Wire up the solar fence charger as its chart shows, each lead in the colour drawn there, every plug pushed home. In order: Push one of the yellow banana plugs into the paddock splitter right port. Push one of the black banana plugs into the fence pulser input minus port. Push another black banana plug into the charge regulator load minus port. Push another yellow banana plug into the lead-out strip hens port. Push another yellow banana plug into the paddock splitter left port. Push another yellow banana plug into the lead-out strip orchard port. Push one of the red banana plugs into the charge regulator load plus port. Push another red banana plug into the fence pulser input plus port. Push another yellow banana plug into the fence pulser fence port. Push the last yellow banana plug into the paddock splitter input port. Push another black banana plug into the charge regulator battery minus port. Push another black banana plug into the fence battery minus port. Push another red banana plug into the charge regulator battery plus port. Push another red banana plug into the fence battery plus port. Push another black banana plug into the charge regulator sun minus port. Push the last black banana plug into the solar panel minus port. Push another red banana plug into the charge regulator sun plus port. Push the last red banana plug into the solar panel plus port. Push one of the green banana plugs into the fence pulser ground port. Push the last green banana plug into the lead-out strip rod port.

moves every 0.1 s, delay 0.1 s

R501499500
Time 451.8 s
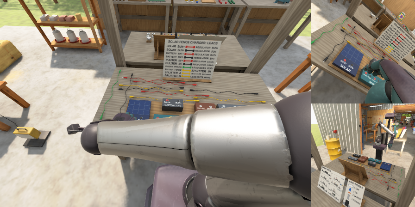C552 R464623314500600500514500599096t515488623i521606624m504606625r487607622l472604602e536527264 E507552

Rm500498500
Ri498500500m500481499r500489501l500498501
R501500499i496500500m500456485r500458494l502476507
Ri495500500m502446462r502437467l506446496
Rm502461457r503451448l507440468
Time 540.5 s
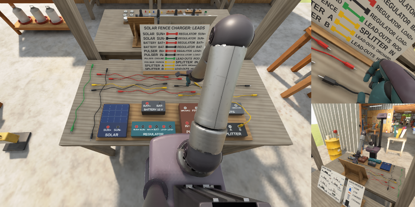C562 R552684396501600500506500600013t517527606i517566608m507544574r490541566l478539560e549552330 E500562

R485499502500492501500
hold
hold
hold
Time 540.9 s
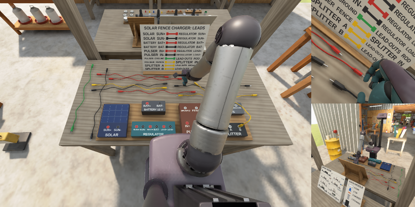C562 R548684397500600500499500600013t517527606i517566608m507544574r490541566l478539560e551553330 E500562

hold
R496503498
R491507498
R483516497500501500500
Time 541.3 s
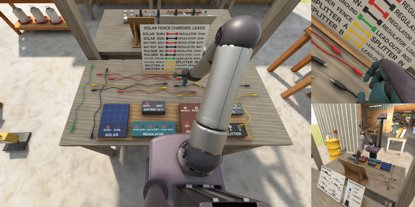C562 R547685396500600500499500600013t517527606i517566608m507544574r490541566l478539560e550553331 E500562

R478523496500502500500
R479530496500502500500
R486532497501502500500e473525521
R494527498e482522517
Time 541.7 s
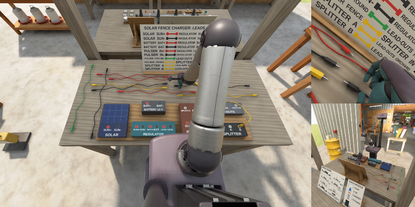C562 R541694396500600500501500600013t517527606i517566608m507544574r490541566l478539560e541559337 E500562

R498519499e490516512
Re496509506
hold
Ri500501501
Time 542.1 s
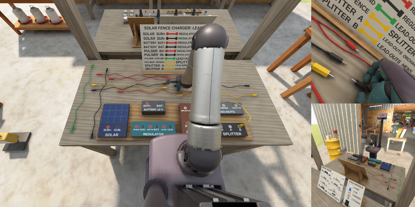C562 R540698396500600501501499600013t517527606i517566607m507544574r490541566l478539560e539563340 E500562

Rt501501500
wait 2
Rt500505501i500496501
hold
R500502498t500504500i500496500
Ri500495500
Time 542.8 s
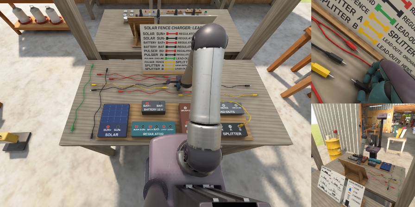C562 R540698396500600501501499600007t517531606i518562607m507544574r490541566l478539560e539563340 E500562

Rt500502500
Rt500498501i500496501
Rt500498500i500500501
Rt501508496i501492496m500500499r500500498l501500498
Rt502518490i503485490m500500497r500500497l501500497
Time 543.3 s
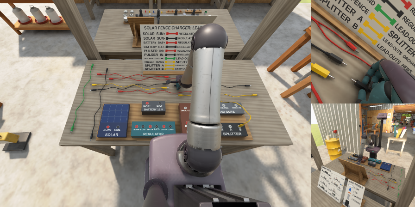C562 R540698396500600501501499600005t517531606i518559607m507544574r490541566l478539560e539563340 E500562

Rt503524486i505480486
R501498498t503521487i504481487m500500497r499500497l501500497
R500492498t503522488i504479487m500500497r499500497
R501483498m500500497r500500497l500500498
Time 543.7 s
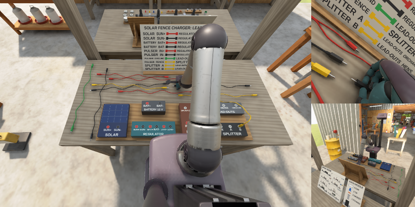C562 R540698396500600500501500600000t518536604i519558607m507544570r490541562l479539556e539563340 E500562

R501473499t503521487i505478484m500500497r500500497l500500498
R501469499m500500497l500500498
R500472499m500500497r500501497l500501498
R500480499
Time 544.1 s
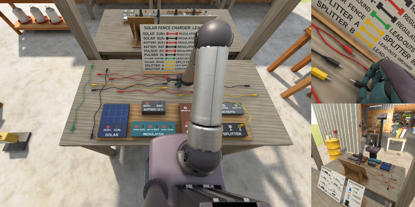C562 R540690396500600501501499600000t517536605i519557608m507544566r490540559l479539553e539556334 E500562

R500489499m500501497r500501498l500501499
R500496499499500500500
hold
Rr500501499l500501499
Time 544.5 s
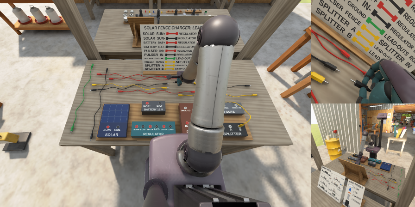C562 R540686395500600500501500600000t517536605i518557608m507545563r490541557l478540552e540554333 E500562

hold
R501499499
R501497499501500500500
R504490499502500500500
R508480498504500501500
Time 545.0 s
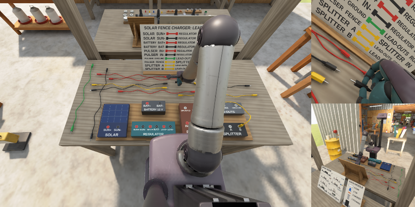C562 R540686395500600500501500600000t517536605i518557608m507545563r490542556l478541551e540553332 E500562

R516462497507499501500
R522445496511499502500
R528432495515498503500
R530427494519497504500
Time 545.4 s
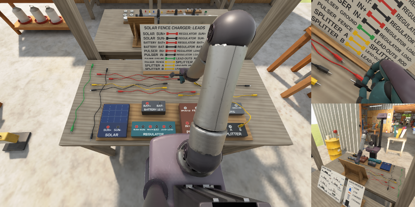C562 R545672395498600509501491600000t517536605i518557608m507545563r490542556l478541551e548543320 E500562

R531425494522496506500
R531425493524495506500
R531425493525494507500
R530425493526493508500
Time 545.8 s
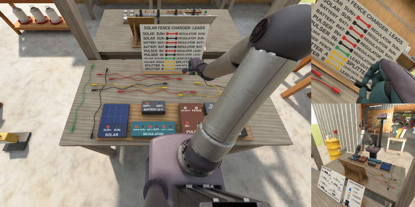C562 R555647395492594534497465594000t517536605i518557608m507545563r490542556l478541551e560534300 E500562

R530425494524492509500
R531426495521491509500i506478482r499501499l500501500
R531425496516491509500
R531425496511490509500
